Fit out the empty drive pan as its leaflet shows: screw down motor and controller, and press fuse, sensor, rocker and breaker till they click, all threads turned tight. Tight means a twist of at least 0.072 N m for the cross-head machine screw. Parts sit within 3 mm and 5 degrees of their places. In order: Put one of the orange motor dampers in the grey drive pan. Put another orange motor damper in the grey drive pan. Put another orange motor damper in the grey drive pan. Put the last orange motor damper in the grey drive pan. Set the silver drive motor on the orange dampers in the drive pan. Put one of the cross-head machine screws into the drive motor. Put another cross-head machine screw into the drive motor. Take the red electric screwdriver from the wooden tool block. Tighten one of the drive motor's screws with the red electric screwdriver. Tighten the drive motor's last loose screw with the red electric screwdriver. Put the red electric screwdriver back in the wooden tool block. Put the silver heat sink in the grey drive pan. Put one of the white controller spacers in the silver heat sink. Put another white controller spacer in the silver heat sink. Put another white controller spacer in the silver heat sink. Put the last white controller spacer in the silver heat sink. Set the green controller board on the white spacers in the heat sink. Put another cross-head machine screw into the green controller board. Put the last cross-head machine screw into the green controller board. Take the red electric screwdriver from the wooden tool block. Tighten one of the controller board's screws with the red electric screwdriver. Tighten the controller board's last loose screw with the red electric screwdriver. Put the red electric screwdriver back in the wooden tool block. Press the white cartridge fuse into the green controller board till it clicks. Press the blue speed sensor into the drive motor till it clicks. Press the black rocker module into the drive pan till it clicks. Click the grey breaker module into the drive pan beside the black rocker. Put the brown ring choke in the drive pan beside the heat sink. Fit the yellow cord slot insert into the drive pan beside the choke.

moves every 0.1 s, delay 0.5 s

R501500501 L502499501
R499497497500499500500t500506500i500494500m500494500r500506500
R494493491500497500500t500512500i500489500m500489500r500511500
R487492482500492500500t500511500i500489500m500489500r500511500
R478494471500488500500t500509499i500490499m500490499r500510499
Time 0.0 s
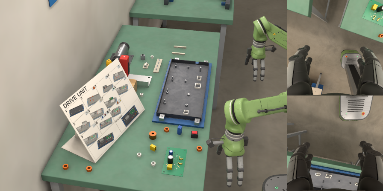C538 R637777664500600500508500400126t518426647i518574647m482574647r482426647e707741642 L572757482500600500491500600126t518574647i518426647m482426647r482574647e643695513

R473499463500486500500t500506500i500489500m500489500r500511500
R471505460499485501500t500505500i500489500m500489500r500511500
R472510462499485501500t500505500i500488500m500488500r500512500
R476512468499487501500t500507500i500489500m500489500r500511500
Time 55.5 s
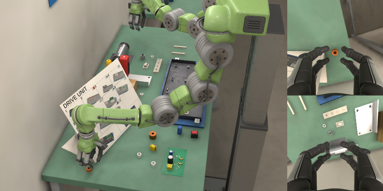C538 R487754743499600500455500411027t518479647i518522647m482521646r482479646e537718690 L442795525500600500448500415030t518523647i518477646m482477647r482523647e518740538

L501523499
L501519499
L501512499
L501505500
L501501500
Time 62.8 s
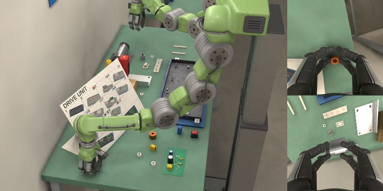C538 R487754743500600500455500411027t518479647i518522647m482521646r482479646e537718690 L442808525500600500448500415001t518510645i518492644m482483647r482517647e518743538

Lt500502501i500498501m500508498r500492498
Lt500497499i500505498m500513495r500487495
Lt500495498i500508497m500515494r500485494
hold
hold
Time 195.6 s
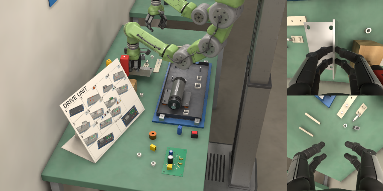C538 R514770771500600499410499456051t519466647i518533646m482533646r482467646e577731733 L485788688502600508474509404000t518505644i518491646m482491646r482505644e548743642

L532494510501525498500
L532495510502525498500
L532497509501525498500i500546460m500546460r500462472
L533498509501525498500
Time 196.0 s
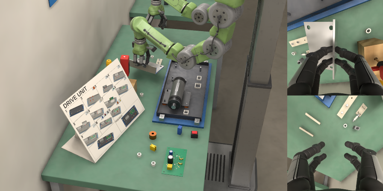C538 R514770771500600499410499456051t519466647i518533646m482533646r482467646e577731733 L497783692505599509444510418000t518505644i518491646m482491646r482505644e554743642

L533498509501525498500
L532499509501525498500
L532501509501525498500
L531503509501525497500
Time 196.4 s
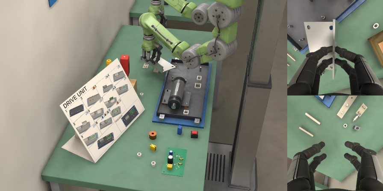C538 R514770771500600499410499456051t519466647i518533646m482533646r482467646e577731733 L511781696510599507418512445000t518505644i518491646m482491646r482505644e559742642

L531504509500524497500t500474484i500546459m500546459
L529505508500522498500
L525507507500519498500
L518506505500513498500
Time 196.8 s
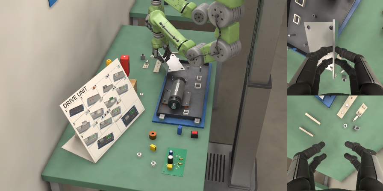C538 R514770771500600499410499456051t519466647i518533646m482533646r482467646e577731733 L525782701514599503403514479000t518505644i518491646m482491646r482505644e565740642

L511505503501508499500
L505502500501504500500i500546458r500462473
L502500499500501499500
hold
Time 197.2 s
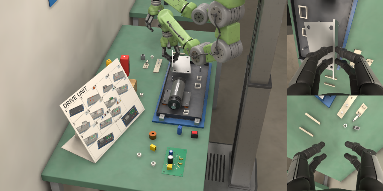C538 R514770771500600499410499456051t519466647i518533646m482533646r482467646e577731733 L537785704517599497402517513000t518505644i518491646m482491646r482505644e568739643

hold
hold
hold
hold
